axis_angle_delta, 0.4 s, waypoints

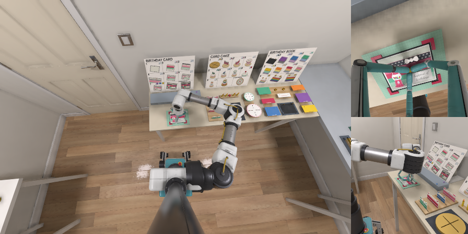R 489 -32 -11, 0 0 -100, -69 -72 0, 5, tips 0 -7 166, 9 5 167, -9 5 167. Base. Camera 113 -7 984, 36 0 -93, -2 -100 0

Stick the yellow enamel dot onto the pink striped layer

position: 0.0 0.1 -0.6; gripper: 0.0; thumb: 0.0 0.8 -0.4; index: -1.6 -0.6 -1.0; middle: 1.6 -0.6 -0.9
base: 0.0 0.0 0.0
